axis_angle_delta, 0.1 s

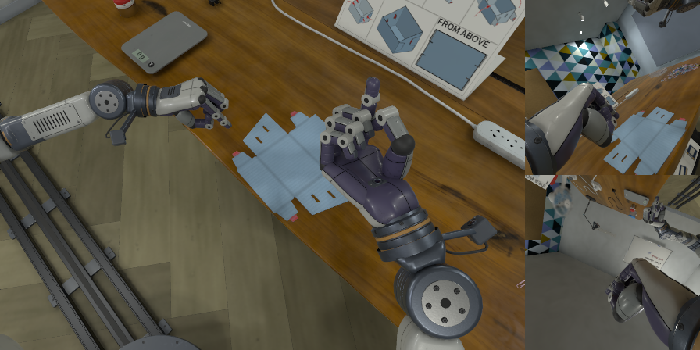R 640 -100 452, 38 45 81, 6 86 -51, 0, tips 21 44 81, 18 46 124, 6 44 74, -10 40 66, -22 39 60. L 614 184 162, 43 -55 -72, -60 43 -68, 0, tips 21 -44 81, 17 -48 125, 6 -43 74, -10 -40 66, -22 -39 60. Camera 394 -230 758, 28 40 -87, 72 -69 -9

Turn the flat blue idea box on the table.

right position: 6.1 -2.2 -1.4; rotation: 0.67 0.71 -0.19 21.4; thumb: 0.0 0.0 0.0; index: 0.0 0.1 0.1; middle: 0.0 0.0 0.0; ring: 0.0 0.0 0.0; little: 0.0 0.0 0.1
left position: 0.0 0.0 0.0; thumb: 0.0 0.0 0.0; index: 0.0 -0.1 0.0; middle: 0.0 0.0 0.0; ring: 0.0 0.0 0.0; little: 0.0 0.0 0.1
